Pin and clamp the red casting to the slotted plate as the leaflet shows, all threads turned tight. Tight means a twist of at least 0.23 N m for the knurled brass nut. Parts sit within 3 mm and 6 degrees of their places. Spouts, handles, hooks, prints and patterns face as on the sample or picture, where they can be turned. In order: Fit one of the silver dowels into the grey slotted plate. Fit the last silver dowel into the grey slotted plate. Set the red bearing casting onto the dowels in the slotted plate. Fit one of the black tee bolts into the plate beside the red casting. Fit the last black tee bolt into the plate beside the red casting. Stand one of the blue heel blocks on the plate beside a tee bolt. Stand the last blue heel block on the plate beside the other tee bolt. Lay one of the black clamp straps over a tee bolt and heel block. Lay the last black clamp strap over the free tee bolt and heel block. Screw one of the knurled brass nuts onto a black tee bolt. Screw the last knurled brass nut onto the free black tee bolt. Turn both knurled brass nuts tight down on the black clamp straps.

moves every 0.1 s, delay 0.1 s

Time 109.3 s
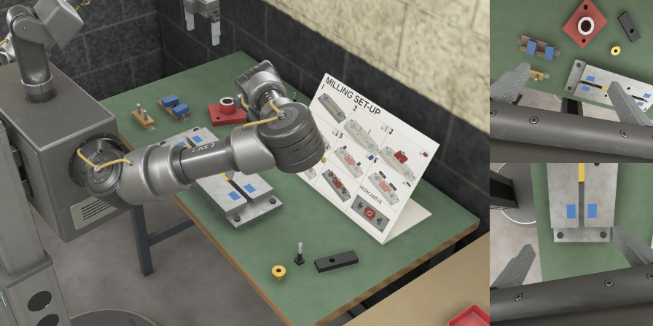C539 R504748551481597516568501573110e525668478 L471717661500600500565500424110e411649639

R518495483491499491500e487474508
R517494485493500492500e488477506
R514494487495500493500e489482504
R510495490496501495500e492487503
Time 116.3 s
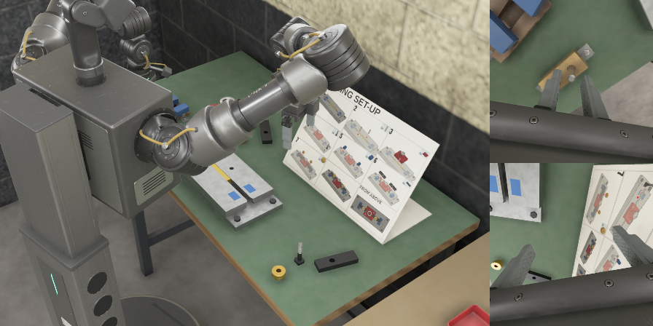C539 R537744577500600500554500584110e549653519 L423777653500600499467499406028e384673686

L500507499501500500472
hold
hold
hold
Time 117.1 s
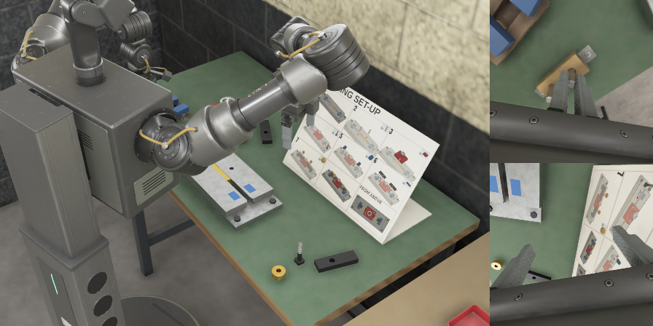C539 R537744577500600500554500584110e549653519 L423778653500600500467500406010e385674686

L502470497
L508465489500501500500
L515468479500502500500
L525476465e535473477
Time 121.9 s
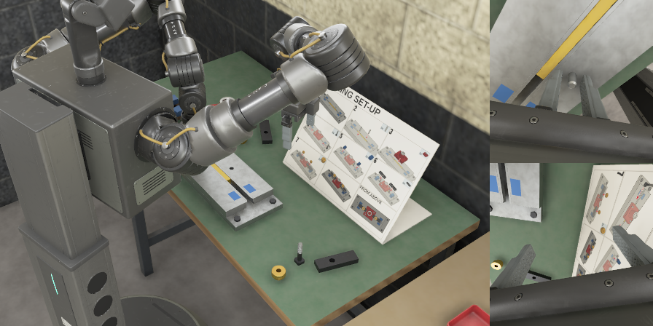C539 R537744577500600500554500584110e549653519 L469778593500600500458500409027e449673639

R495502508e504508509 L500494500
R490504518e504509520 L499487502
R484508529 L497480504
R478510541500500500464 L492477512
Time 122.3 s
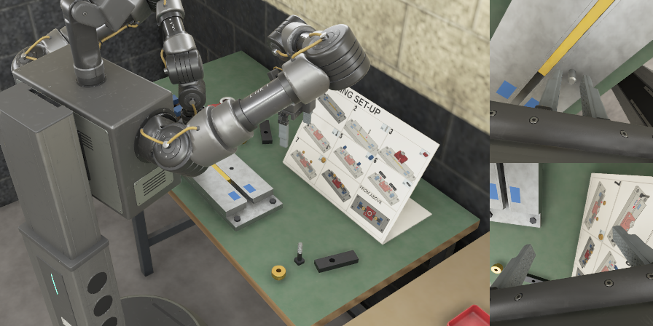C539 R534746584500600500554500584110e549655528 L468773593500600500458500409027e446669640

R473512548 L484480521
R471513553 L476486533500499500500
R470513554e481505559 L470494542500498500500e468491538
R470513554e477506557 L466499548e462495543
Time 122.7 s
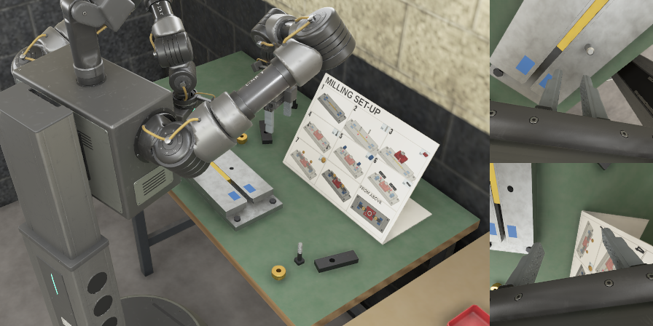C539 R522751605500600500554500584074e543657552 L459767606501600500460500409027e436664652

R471513553e475509554 L464501550500498501500e458499544
R471513552e473512552 L463501550500498501500e453501544
R471513552e470513550 L463501550500498500500e449502541
R470513553e466515548 L463501550500498500500e444503538
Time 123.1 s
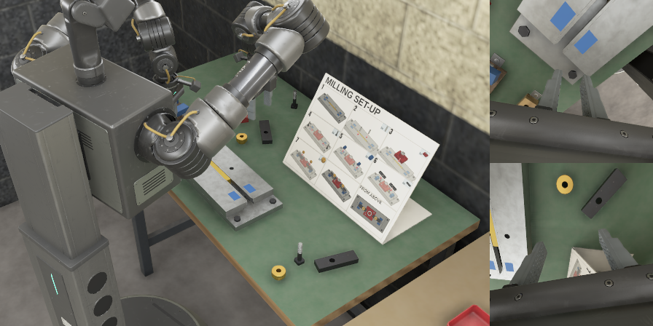C539 R509757626500600499554501584074e531661573 L444767626500600500462500408027e416664670

R470513553e463517546 L463501551500498501500
R471513553e459519544 L464501550500498501500
R472513553 L464501550501498500500
R474512549 L466501547501498500500
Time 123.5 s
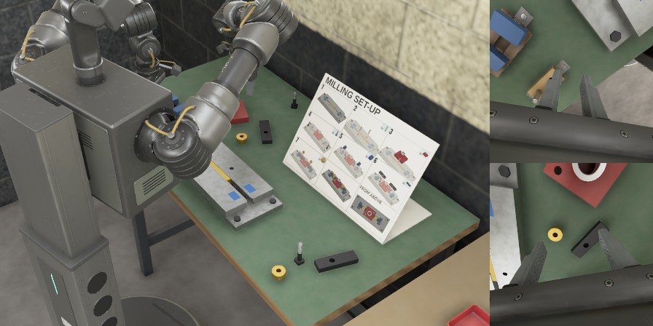C539 R496762648500600499554501584074e513669592 L428768647500600499465500406027e389667682

R476511544 L469500542
R481509535 L477500533500498501500
R488506523 L485500522
R495502512 L492500511
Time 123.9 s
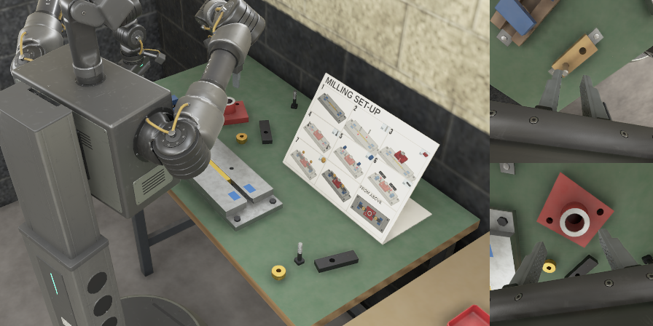C539 R488766662500600499554501584074e500677601 L418768660500600499467499406027e372670686

R500501504 L498499503501500500500
hold
hold
hold
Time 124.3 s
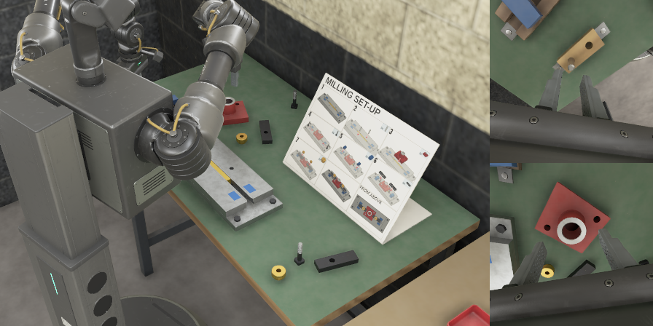C539 R487766664500600500554500584074e496679603 L417768662500600500467500406027e368671686

R500504500 L500505500
R500511499 L501510500e506503501
R501520499 L501517500
R501526500 L501521500
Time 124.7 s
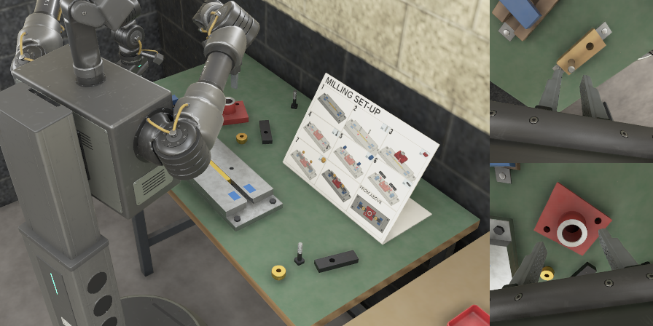C539 R487771664500600500554500584074e496681603 L417772662500600500467500406027e370673687

R500528500 L500522500
R500524500 L500519500
R500515500 L500513500
R500508499500500500460 L500506499501500500473
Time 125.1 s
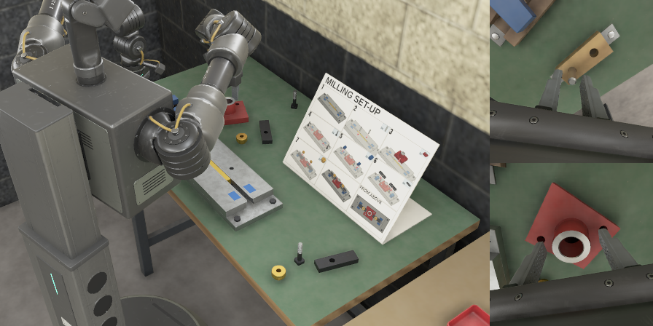C539 R487781664500600500554500584074e497688605 L417780662500600500467500406027e372679689

R500502499500500500460 L500502499
R500500500500500500460
R500500500500500500460
R500500500500500500490
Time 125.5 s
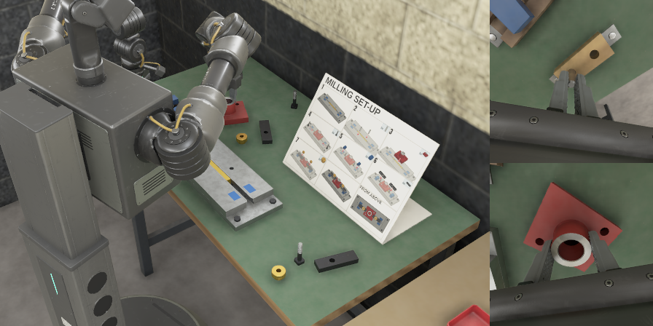C539 R487781664500600500554500584048e497689605 L417780662500600500467500406010e373679689

R500500500500500500490
R500499500500500500490 L500499500
R500496500 L500495500
R500489500 L500490500
R500476500500501500500 L500479499
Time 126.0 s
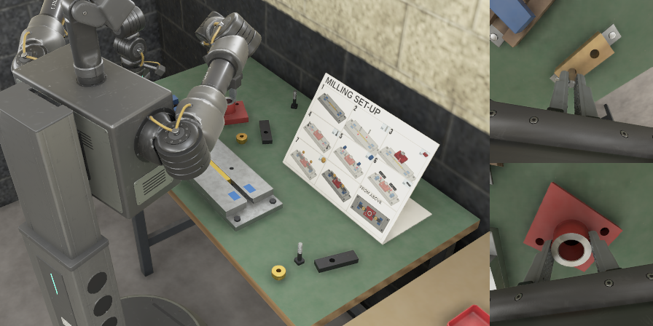C539 R487780664500600500554500584048e497688605 L417778662500600500467500406010e372678689

R500464499500502500500 L502470497
R501453495500505500500 L508465491500501500500
R503451489501507500500 L515467483500502500500e513471487
R507460477501510500500 L527475473500502500500e532473485
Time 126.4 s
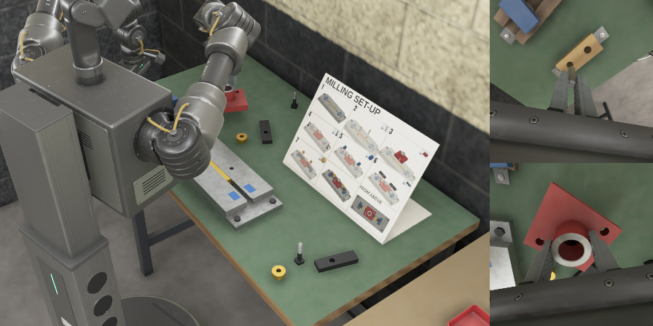C539 R488764663500600500559500580048e498677602 L420766659500600500466500406010e373668685

R512473464500512500500 L537483464500502500500e549479483
R516487450499513500500 L544490459500503500500e559485481
R518496441500513500500 L547493456e562488476
R518501436500513500500 L547495455500502500500e561491472
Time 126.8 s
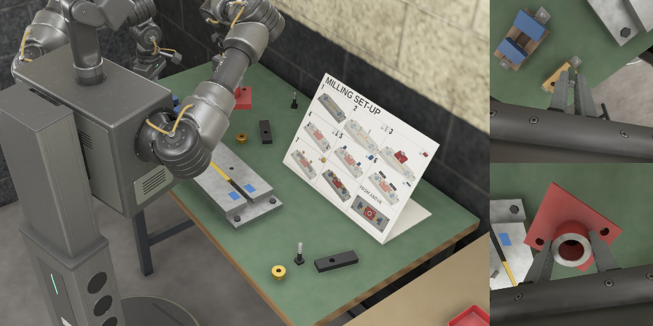C539 R494758644501600500573499568048e517669589 L437760644500600501463501407010e396660677

R518502435500513501500 L546495455500503500500e556493470
R518502436499512501500 L541495459e547496471
R518503436499512500500 L534496465499502499500e537498474
R517503437499513500500 L524497476
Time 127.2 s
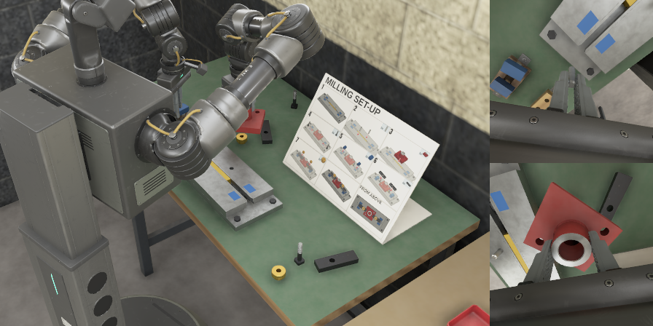C539 R502760618500600500584500554048e537669572 L455759627499600501460500409010e417658665

R517503438499513500500 L514498486500501499500
R515502443499512501500 L506499493
R513501451500510500500
R509501464500507500500 L500499500
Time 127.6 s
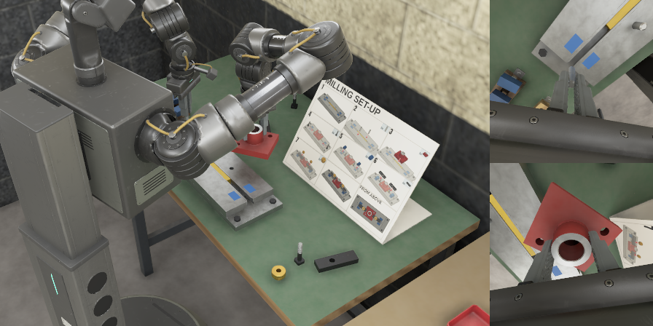C539 R509761597500600500591500540048e547670558 L460758623500600501459501409010e421658662

R505500478499504500500
R502499490
hold
hold
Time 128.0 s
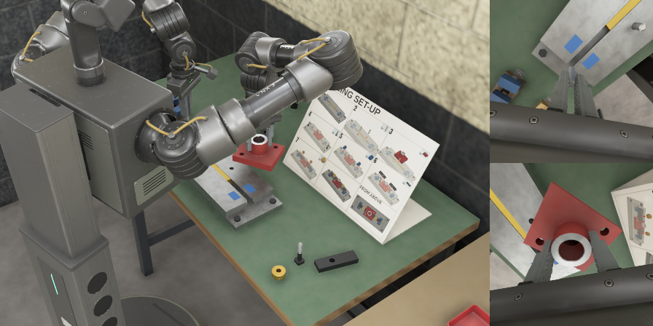C539 R511762589500600500593500535048e552672549 L460758623500600501459501409010e422658662

hold
hold
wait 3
R498497500
hold
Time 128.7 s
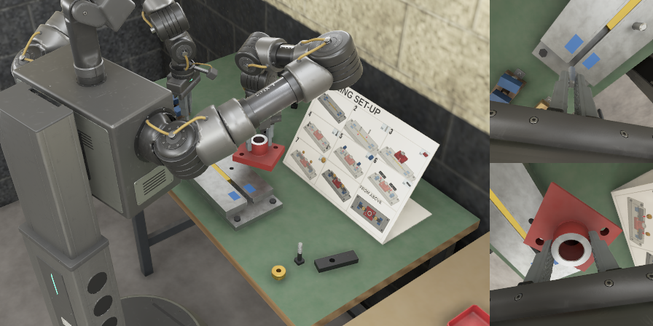C539 R511762589500600500593500536048e552672549 L460758623500600501459501409010e421658662

R499497500
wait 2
B500500497
B500500487
B500500472
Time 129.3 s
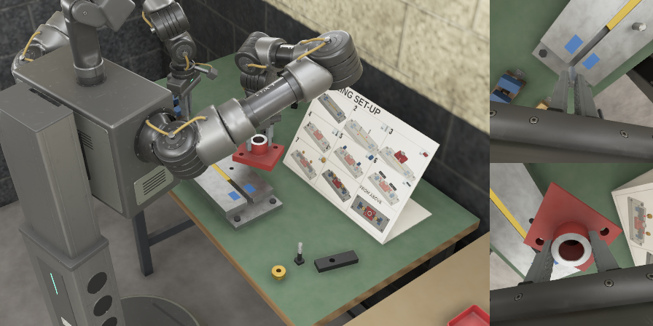C539 R511762588500600500594500535048e552672549 L460758623500600500458501409010e422658662

R500498498500501500500 B500500456
R501498497 B500500445
L501499498 B500500436
B500500430
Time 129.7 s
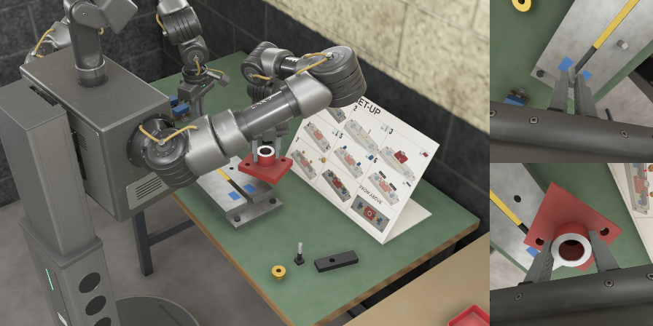C539 R517762574500600500598500521048e552672532 L471758615500600500446500416010e435658659

L499500499500501500500 B500500427
B500500428
B500500431
L500499500 B500500438
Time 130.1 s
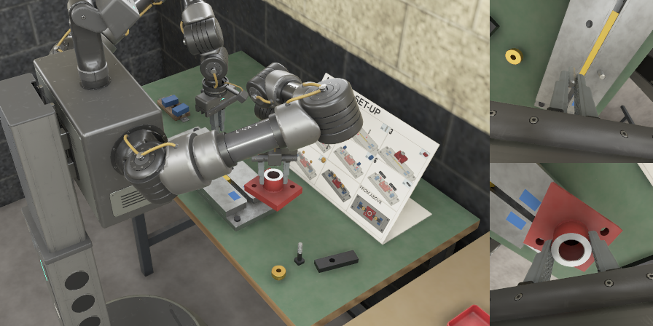C539 R521762546500600500600500497048e543672494 L486758598500600500427500432010e465658648

R499497500 B500500448
B500500459
L498500502 B500500474
R499497502 B500500489
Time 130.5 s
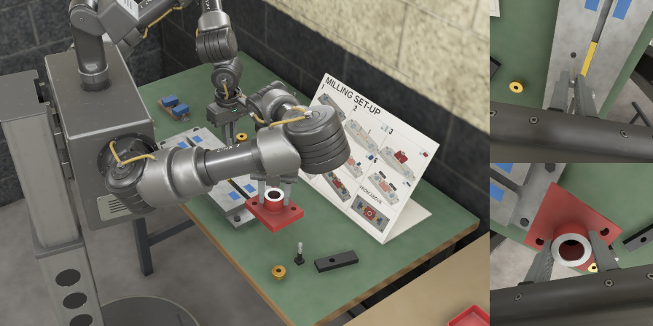C539 R520762532500600500599500484048e536672477 L492758587500600501419501442010e478658640

R499497503 L499500502500499500500
hold
L499499501
hold
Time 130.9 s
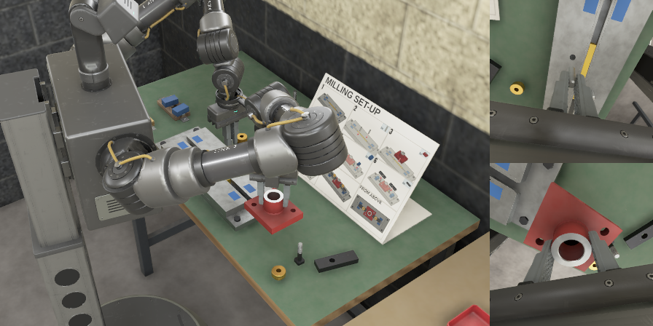C539 R520762533500600500599500484048e536672478 L492758588500600500419500441010e478658640

R500498499
hold
hold
hold
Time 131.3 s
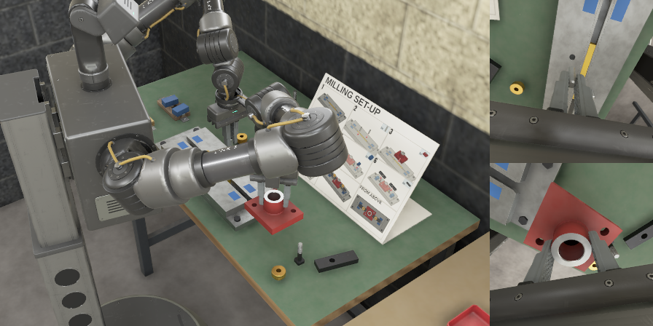C539 R520762532500600500599500484048e536672478 L492758588500600501419500441010e478658640

L499504500
L499509499
L499518499
L499525499
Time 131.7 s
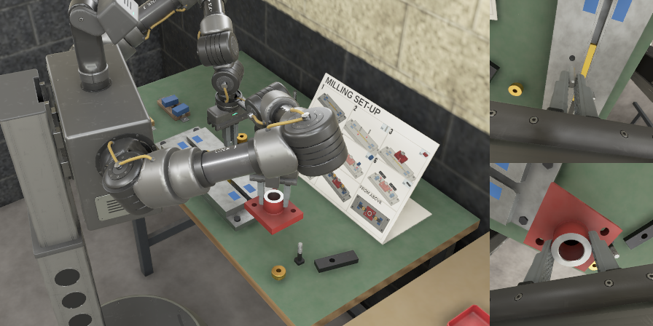C539 R520762532500600500599500484048e536672478 L492761588500600501419501441010e479659640

L499526500
L500523500
L500519500
L499518500
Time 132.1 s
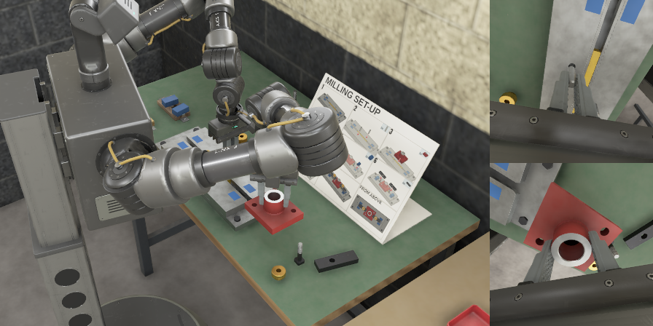C539 R520762532500600500599500484048e536672478 L492771587500600501419500441010e484667639

L499518500
L499521501e507514495
L499520501
L499516501
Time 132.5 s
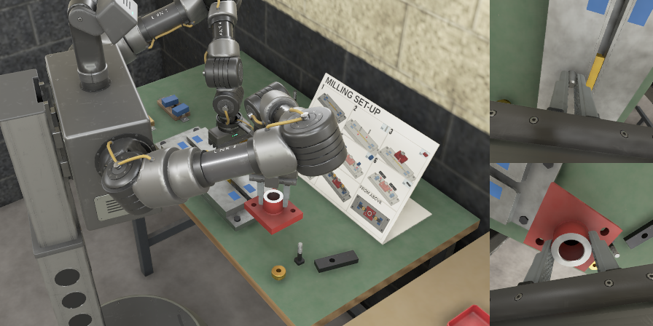C539 R520762532500600500599500484048e536672478 L492777587501600501419501441010e487673637

L499513501
L499512501
L499510501
L499507501
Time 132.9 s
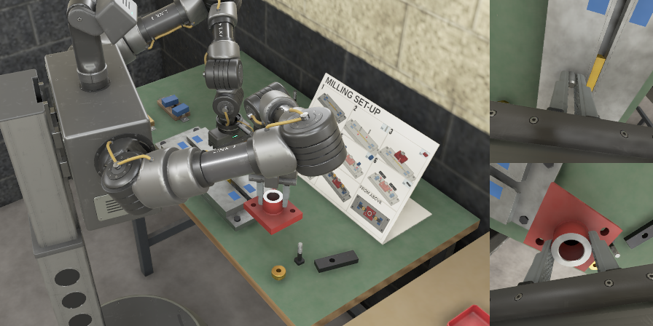C539 R520762532500600500599500484048e536672478 L492777587501600501419501441010e487673637

L499505501
L499502501
hold
hold
L499502501500500500517
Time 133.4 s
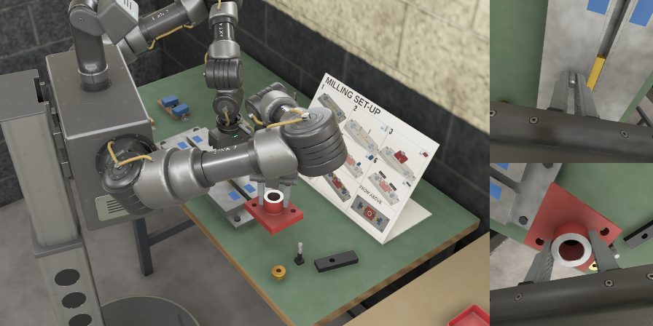C539 R520762532500600500599500484048e536672478 L492777587501600500419501441010e487673637

hold
hold
hold
R499497501 L499499500
R495497506e498493508 L499495500
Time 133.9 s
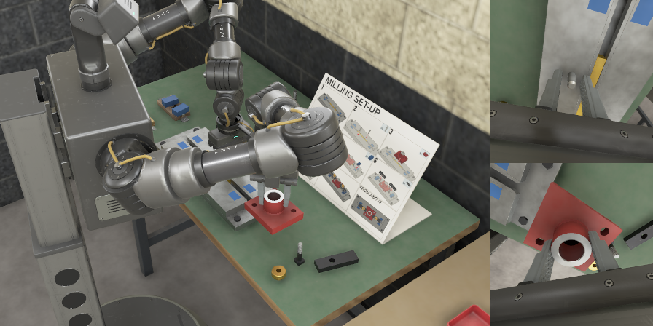C539 R520762532500600500599500484048e536672478 L492778587500600500419501441027e487673637

R490497513e497487517 L500489501
R483496525e497486533 L501482504500499500500
R475495537e496488547 L504477510500498500500
R467496548e495491559 L510477522500495500500
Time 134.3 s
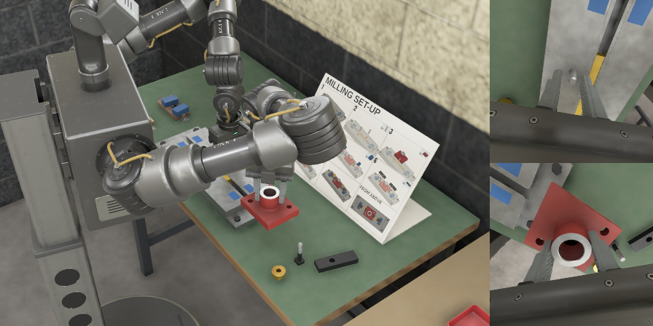C539 R515762539500600500599500484048e535667491 L493773588500600501420501441027e484668640

R464496553e490493565 L517481534500492500507
R462495557e486494566 L523488546500489500500
R462495556e481496564 L528494554500486500500
R462496556e476497563 L531496558500485500500
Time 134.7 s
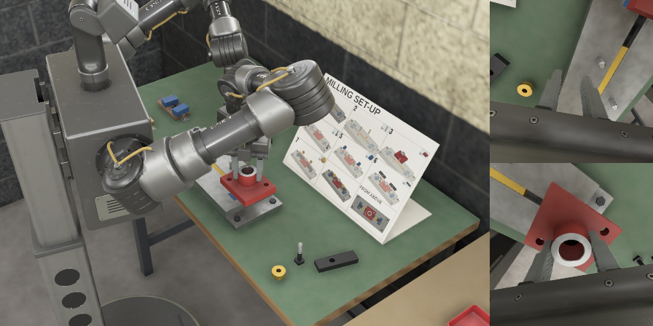C539 R500761561500600499599500484048e529665518 L500766604500600501428500431034e476665654

R463496554e473498558 L530497559500486500500
R466496549e472499550 L530497558500486500500
R470495543501500500500e473500542 L531497558500485500500
R479496530e480500529 L531497558500485500500
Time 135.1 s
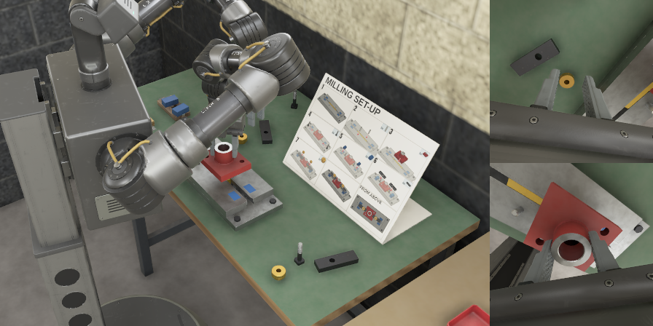C539 R486760580500600499599500484048e520665536 L511765625499600500442500419034e471667663

R488496518e488500516 L531497558501486499500
R496497508e494500507 L531497558501486499500e500515510
Re498499501 L530497556501486500500
R500498499 L528497552501487500500
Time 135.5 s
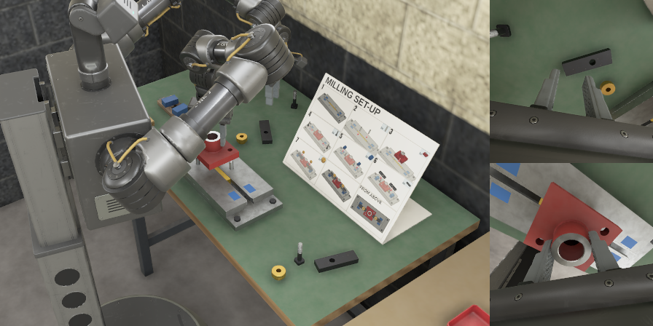C539 R480759590500600500599500484048e514665544 L525763653500600499462499407034e469673669

L524498544501489500500
L518498531501492499500
L511499518501495499500
L505499507
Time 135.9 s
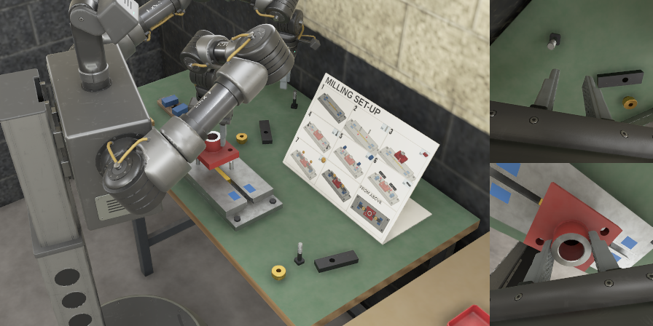C539 R480760590500600500599500484048e514665544 L534763670500600499476499403034e473677666

L501499502500499500500
hold
hold
L500500499
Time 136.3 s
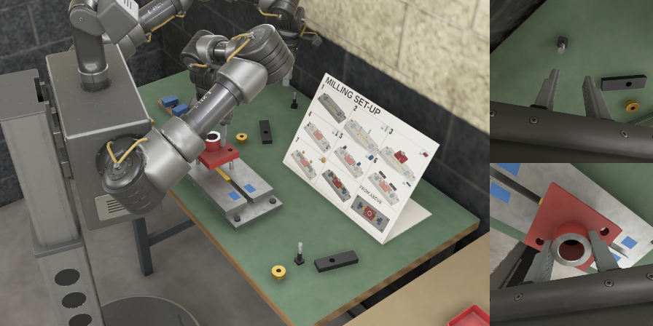C539 R480760590500600500599500484048e514665544 L534763672500600499477499403034e473677666

hold
hold
R500497499 L500499499
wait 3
L502501501
L506502504
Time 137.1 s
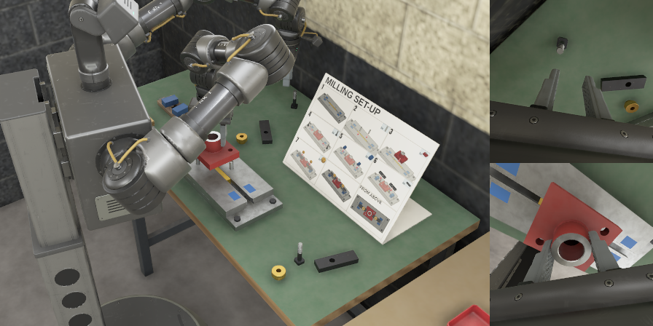C539 R480760589500600500599500484048e514665544 L534762671500600500477499403034e474677666

L511504507501500500500
L514504509e514515487
L512504508
L509503506
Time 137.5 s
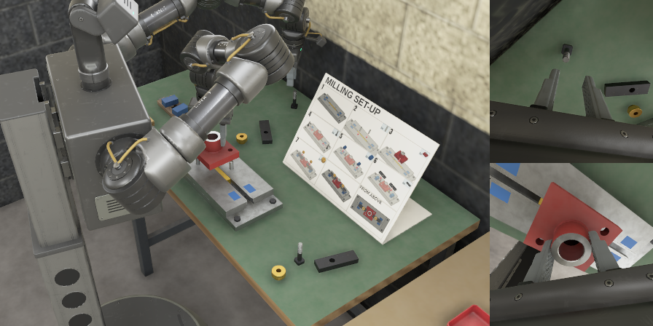C539 R480759589500600500599500484048e514665544 L538764674500600500477500403034e478681662

hold
L501500500
hold
hold
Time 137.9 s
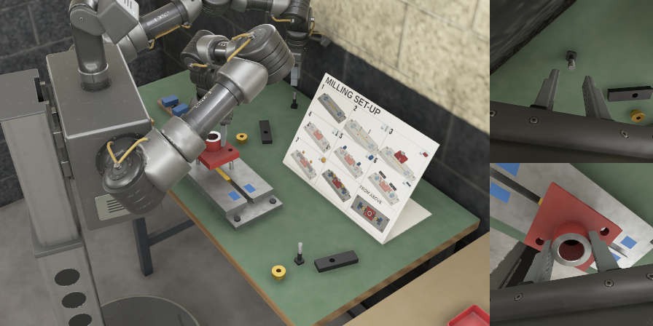C539 R480760589500600500599500484048e514665544 L541765676500600500477500403034e481683659

hold
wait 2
L499499501
hold
hold
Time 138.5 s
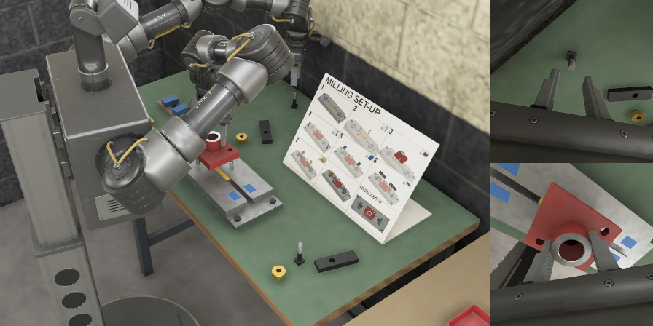C539 R480760589500600500599500484048e514665544 L541765676500600500477500403034e480683659

hold
R500501500 L500504499
R501504500 L500511499
R501508501 L500523500
R501510501500501500500 L500531500
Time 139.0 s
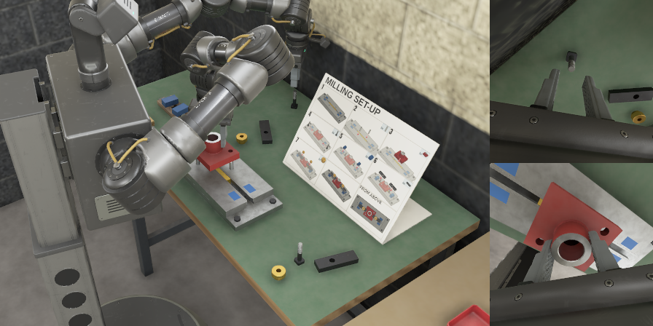C539 R480761590500600500599500484048e514667545 L541768676500600500477500403034e481686660

R500511501 L500532500e502524505
R500511500 L500526500e501520505
R499512499 L499517500e501515503
R499513499 L499509499e500508503
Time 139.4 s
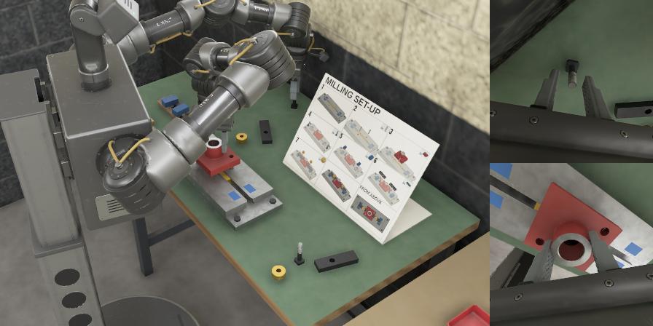C539 R481767590500600500599500483048e515671547 L541780676500600500477500403034e482695661

R500511500 L500504499e500504502
R500507500 Le500500501
R500502500
hold
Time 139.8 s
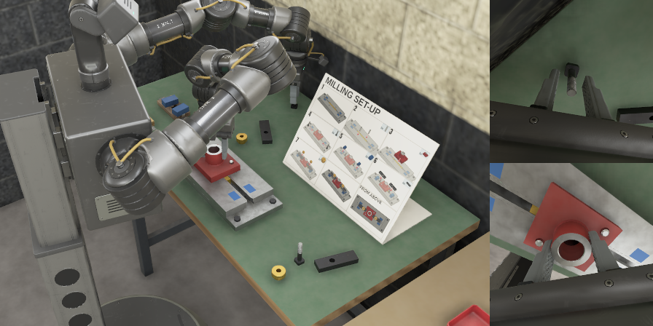C539 R481772590500600500599500483048e516674548 L541782676500600500477500403034e482696661

hold
hold
R499501500500500500516 L500500500499500499466
hold
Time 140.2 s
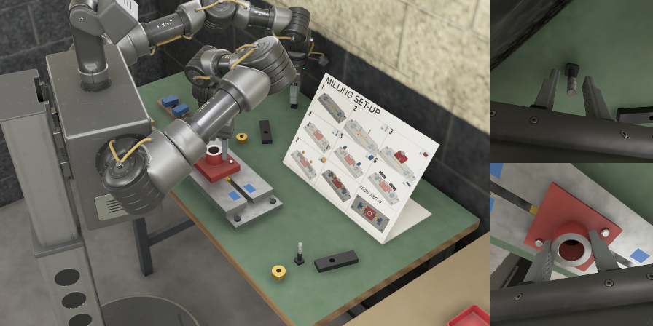C539 R481772590500600500599500483048e516674548 L541782676500600500477500403034e482696661

L499499500500500500500
R500501499
hold
hold
